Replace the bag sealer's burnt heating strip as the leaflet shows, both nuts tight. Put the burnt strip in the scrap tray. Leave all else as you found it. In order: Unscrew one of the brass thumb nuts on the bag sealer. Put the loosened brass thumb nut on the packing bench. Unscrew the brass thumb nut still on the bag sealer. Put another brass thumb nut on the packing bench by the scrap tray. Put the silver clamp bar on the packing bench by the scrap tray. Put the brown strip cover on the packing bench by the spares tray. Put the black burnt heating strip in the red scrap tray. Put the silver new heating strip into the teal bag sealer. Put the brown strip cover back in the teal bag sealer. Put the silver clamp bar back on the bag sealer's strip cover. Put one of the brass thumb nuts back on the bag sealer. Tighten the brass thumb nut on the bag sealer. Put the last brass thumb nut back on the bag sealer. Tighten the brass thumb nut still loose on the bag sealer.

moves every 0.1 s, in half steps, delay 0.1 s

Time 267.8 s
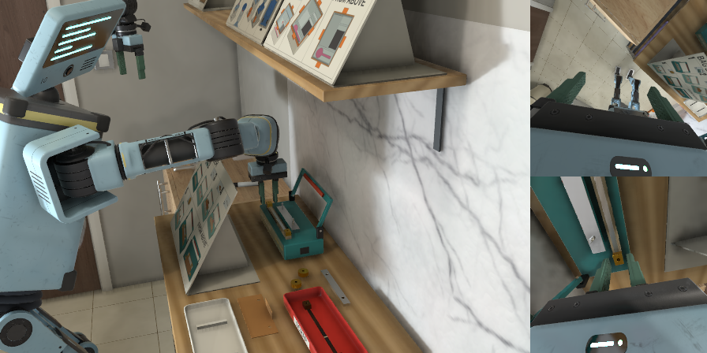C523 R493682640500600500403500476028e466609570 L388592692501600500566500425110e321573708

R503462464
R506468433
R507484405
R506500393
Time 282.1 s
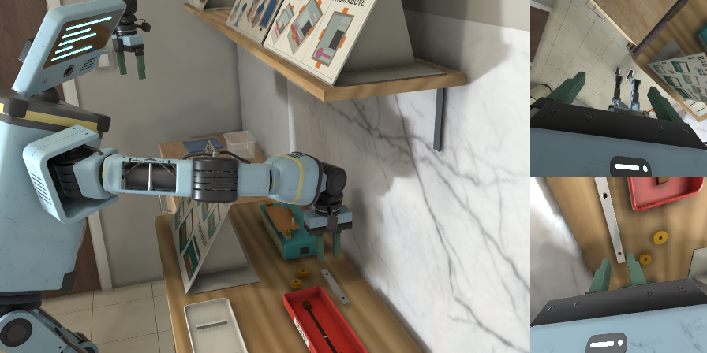C523 R529689556500600499403500476030e466614517 L388592692501600500566500425110e321573708

R500518500
hold
R500502500
hold
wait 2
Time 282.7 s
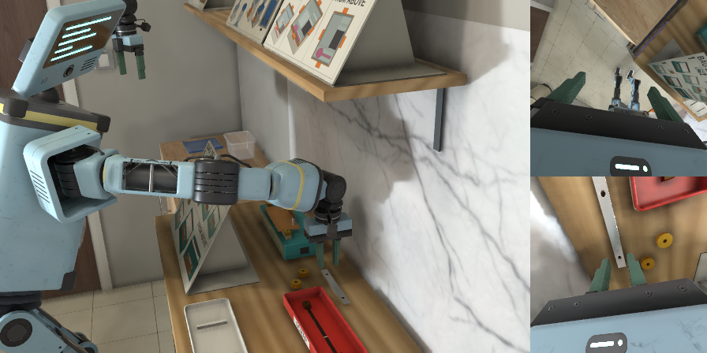C523 R529692556500600500403500476030e466615517 L388592692501600500566500425110e321573708

R500512502
R500526502
R500536502
R500536500
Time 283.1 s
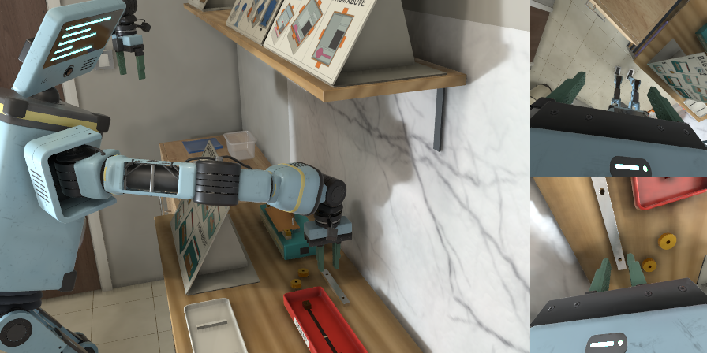C523 R529697557500600499403500476030e467617519 L388592692501600500566500425110e321573708

R500530500
R500524500
R498514500
hold
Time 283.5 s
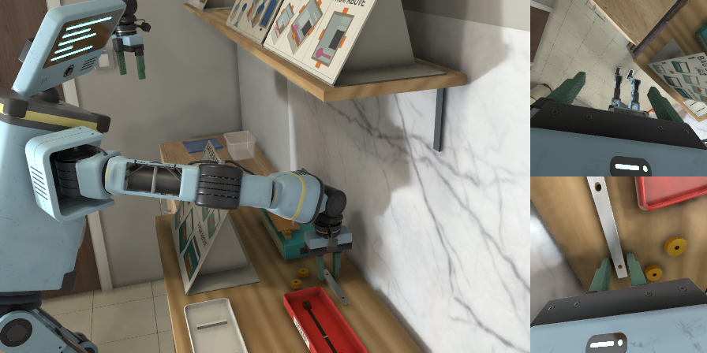C523 R529702557500600500403500476030e467619520 L388592692501600500566500425110e321573708

hold
hold
R500500500500500502470
hold
hold
